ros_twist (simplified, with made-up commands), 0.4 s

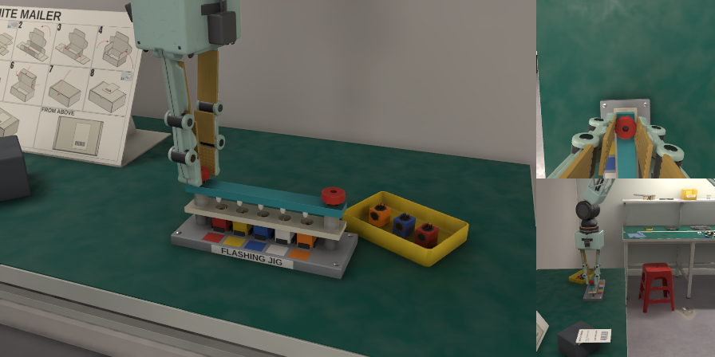R 737 -303 111, 0 0 -100, 99 -17 0, 28. Camera 109 -652 416, 84 33 -42, 36 -93 -1

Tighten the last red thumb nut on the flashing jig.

twist: {linear: {x: 0.000, y: 0.000, z: -0.001}, angular: {x: 0.00, y: 0.00, z: -1.51}}
gripper: {position: 0.025}
